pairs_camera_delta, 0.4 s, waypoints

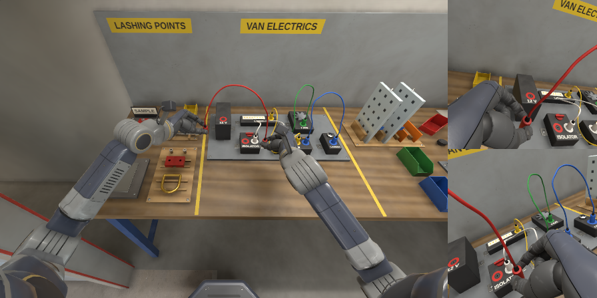R 141 -23 632, -53 -2 85, 71 -56 43, 3, tips 16 34 124, 16 60 126, 6 44 63, -10 43 57, -22 41 52. L -66 -68 632, 76 29 58, 18 77 -61, 2, tips 14 -36 124, 15 -62 126, 6 -45 64, -10 -42 57, -22 -41 52. Base. Head 0 49. Camera 612, 0 -66 -75

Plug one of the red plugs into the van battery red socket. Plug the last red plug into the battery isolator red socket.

R: position x=+3 y=+0 z=+0 rotation rx=+0.0 ry=-0.3 rz=+0.3 grip=-3 thumb thumb_x=-1 thumb_y=+8 thumb_z=-2 index index_x=+1 index_y=-10 index_z=-3 middle middle_x=+0 middle_y=+0 middle_z=+1 ring ring_x=+0 ring_y=-1 ring_z=-1 little little_x=+1 little_y=-1 little_z=+0 | L: position x=+3 y=+0 z=+0 rotation rx=+0.0 ry=-0.1 rz=+0.1 grip=-2 thumb thumb_x=+1 thumb_y=-10 thumb_z=-3 index index_x=+1 index_y=+9 index_z=-3 middle middle_x=+0 middle_y=+0 middle_z=+0 ring ring_x=+1 ring_y=+0 ring_z=+0 little little_x=+1 little_y=+0 little_z=+0 | base forward=+0 left=-1 turn_left=+0.0
